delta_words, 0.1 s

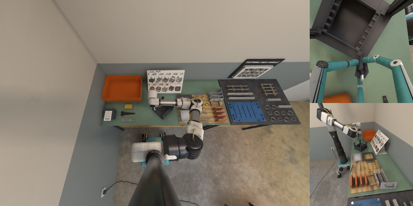R -23 1084 406, 0 100 0, -71 0 -70, 15, tips 0 -13 197, 14 1 197, -14 4 198. Base. Camera 1975, 0 92 39, 100 0 0

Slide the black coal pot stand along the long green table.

R left 3 up 1 near 1 tipaway 0 close 1t500500499i500503499m500501499 B500500500
